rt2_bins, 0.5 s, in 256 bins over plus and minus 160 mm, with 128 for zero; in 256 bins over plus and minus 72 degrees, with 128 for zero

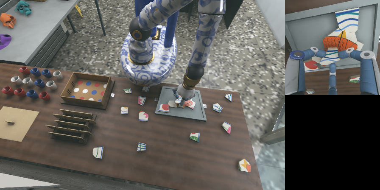R 255 267 45, 2 -1 -100, 63 78 1, 34, tips 0 -27 133, 20 13 132, -20 12 132. Base. Camera 684 108 753, -52 -8 -85, -15 99 0

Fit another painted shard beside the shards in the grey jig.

0 76 131 121 128 128 140 221 128 128 128 128 128 128 128 128 128 128 128 128
